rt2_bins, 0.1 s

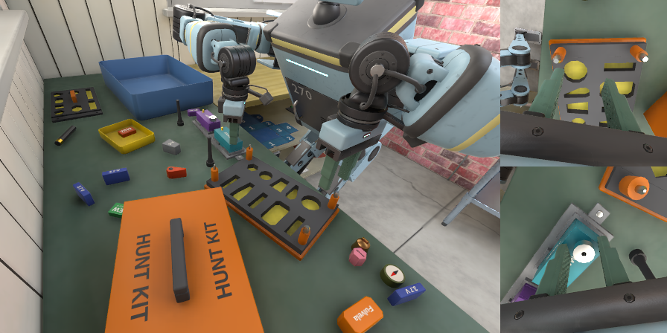R 412 -7 59, 0 0 -100, 63 78 0, 33. L 385 319 136, -1 1 -100, 100 0 -1, 45. Base. Camera 725 497 419, -47 -63 -62, -83 56 7

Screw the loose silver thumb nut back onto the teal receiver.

0 128 128 128 128 128 168 179 128 128 128 128 128 128 150 128 128 128
